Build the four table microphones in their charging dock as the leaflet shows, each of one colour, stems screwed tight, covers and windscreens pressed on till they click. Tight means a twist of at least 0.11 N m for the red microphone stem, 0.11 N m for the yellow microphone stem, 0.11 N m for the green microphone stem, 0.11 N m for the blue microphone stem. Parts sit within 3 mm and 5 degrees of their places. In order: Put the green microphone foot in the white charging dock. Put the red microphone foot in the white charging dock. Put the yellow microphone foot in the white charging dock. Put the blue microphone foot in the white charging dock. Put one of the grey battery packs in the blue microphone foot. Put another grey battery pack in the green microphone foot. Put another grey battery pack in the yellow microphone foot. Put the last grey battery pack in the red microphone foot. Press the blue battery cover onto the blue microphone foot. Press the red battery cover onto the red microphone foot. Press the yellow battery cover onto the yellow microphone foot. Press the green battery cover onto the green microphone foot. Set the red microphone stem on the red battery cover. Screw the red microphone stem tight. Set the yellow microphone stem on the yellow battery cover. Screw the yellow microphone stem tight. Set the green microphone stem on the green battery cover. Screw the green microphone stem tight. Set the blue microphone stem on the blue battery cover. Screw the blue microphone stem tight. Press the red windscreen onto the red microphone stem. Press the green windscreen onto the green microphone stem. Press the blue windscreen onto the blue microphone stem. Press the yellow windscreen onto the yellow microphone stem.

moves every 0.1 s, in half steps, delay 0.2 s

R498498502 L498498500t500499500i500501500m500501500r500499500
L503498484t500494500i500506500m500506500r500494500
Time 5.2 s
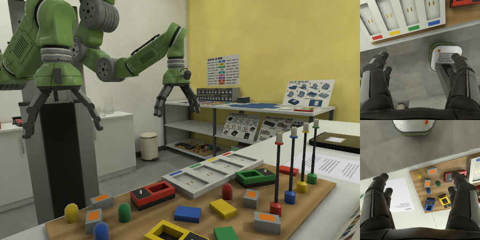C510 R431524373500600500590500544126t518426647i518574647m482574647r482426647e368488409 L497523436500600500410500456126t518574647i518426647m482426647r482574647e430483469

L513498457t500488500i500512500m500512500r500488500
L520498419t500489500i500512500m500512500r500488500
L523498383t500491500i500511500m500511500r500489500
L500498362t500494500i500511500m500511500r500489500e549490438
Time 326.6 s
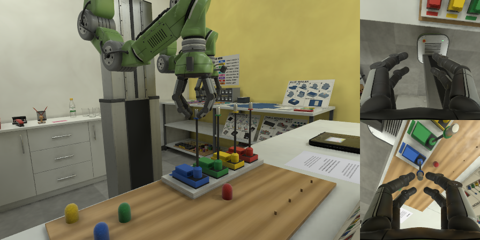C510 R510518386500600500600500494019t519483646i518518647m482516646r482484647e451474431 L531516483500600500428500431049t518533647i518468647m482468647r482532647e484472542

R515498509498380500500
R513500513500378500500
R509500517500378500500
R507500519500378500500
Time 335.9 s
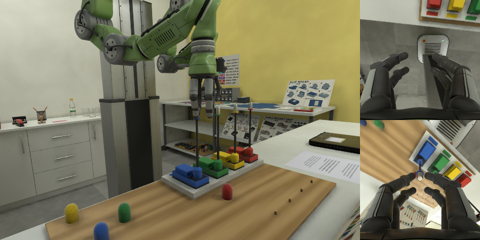C510 R515519390499600500501500600018t518483647i518517646m482517646r482483646e452470432 L531516483500600500428500431049t518533647i518468647m482468647r482532647e484472542

R491500517500378500500
R487500515500378500500
R485498511500380500500
R483498509500380500500e483496511
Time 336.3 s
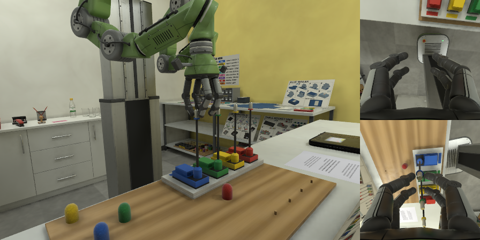C510 R513519394500600500424499565018t518484647i518517646m482517646r482483646e449466434 L531516484500600500428500431049t518533647i518468647m482468647r482532647e484472542

R482500505500378500500e483502509
R480500500500378500500e485502509
R480498496500378500500e487502507
R483500493500378500500e490504505
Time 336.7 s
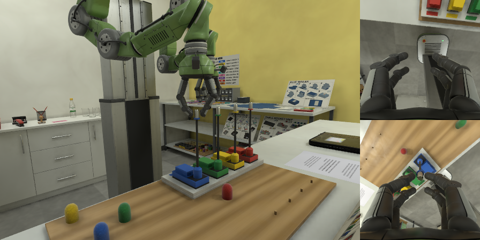C510 R509518395500600500403500475018t518484647i518517646m482517646r482483646e446465436 L531516484500600500428500431049t518533647i518468647m482468647r482532647e484472542

R483500491500378500500e492502503
R487500487500378500500e496496502
R491500485500386500500e500498500
R495500490500426500500e502498498
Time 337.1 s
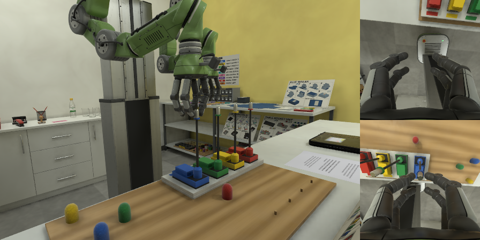C510 R506519392500600500457500410018t518484647i518517646m482517646r482483646e444466437 L531516484500600500428500431049t518533647i518468647m482468647r482532647e484472542

R498500496500470500500e500500500
hold
hold
R498498500500502500500t500504499i500498500m500498500r500502500
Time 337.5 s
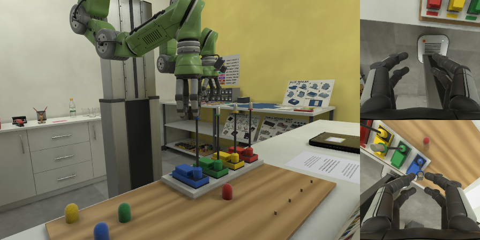C510 R506519391500600500478500402018t518484647i518517646m482517646r482483646e444465437 L531516483500600500428500431049t518533647i518468647m482468647r482532647e484472542

R500498500500504500500t500506499i500496500m500496500r500504500
Ri500496500
R500500502t500504500i500495500m500496500r500504500
Rt500499500i500495500m500496500r500504500
